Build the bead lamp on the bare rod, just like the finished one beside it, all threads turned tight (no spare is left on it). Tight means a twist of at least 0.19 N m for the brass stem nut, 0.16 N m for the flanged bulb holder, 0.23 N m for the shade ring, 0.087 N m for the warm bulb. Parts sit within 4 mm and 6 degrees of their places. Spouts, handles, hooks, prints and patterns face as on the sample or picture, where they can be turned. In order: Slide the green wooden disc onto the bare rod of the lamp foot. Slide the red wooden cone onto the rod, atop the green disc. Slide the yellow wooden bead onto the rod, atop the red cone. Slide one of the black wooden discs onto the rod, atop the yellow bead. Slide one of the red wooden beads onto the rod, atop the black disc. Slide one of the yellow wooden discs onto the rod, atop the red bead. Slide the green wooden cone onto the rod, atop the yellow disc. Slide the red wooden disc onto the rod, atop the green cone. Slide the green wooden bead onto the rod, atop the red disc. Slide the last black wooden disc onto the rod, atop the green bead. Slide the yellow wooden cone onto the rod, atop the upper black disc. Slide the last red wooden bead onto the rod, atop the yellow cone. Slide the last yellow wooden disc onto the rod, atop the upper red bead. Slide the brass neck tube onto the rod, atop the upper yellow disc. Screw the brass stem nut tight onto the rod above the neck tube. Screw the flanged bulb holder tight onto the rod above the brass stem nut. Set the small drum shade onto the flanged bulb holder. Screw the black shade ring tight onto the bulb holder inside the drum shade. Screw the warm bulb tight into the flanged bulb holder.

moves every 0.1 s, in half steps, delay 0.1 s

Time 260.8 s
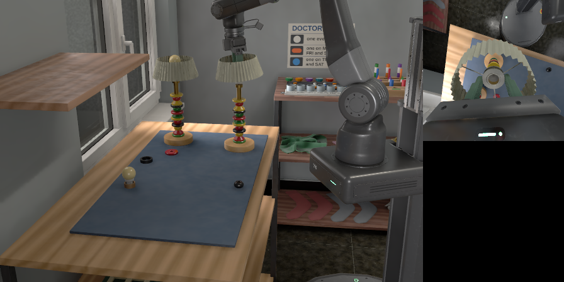C520 R521604704505600501518500402049e576506644

R500508498498500510500
R500512498
R500512498
R500510498
hold
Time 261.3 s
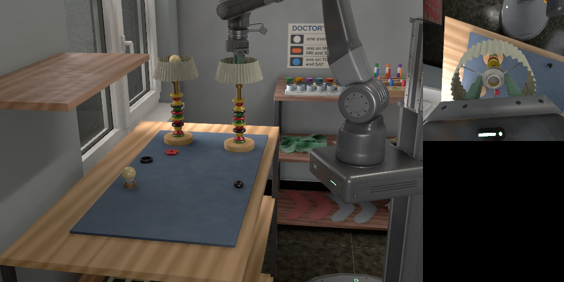C520 R520608704500600500518500402049e576506644

hold
hold
R502498498500500502512
hold
hold
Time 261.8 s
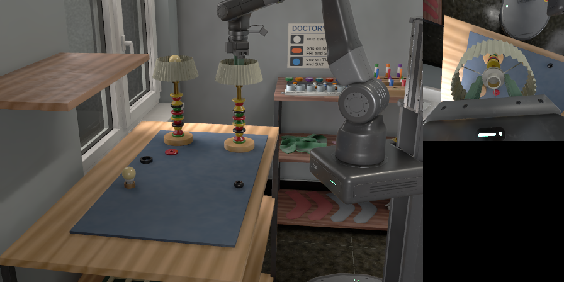C520 R521608704500600499518500402049e576506644

hold
hold
hold
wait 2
R500478498
R500456498
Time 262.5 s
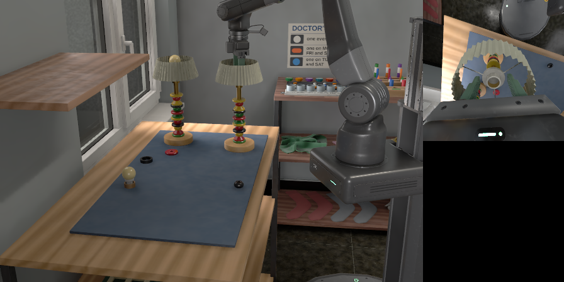C520 R520606704500600499518499402061e577506644

R502436498
R497428495500498500500
R474446485500490498500
R448472473500480498500
R423496463500476500500
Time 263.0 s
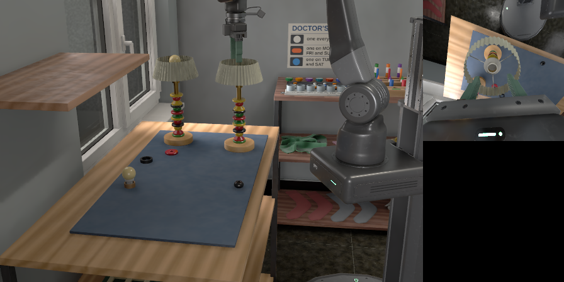C520 R515592702500600500526500403061e578505641

R410508456500478502500
R408526454500478500500
R416542455500476500500
R426560459500476502500
R437574465500478502500
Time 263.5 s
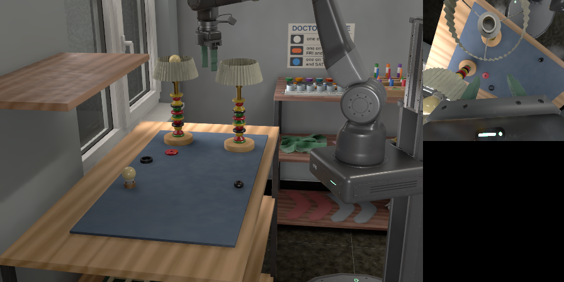C520 R491601690501600500547500412061e563511641

R446584471500478502500
R453590476500478502500
R461594481500478502500
R465596482500478500500
R466598484502478500500
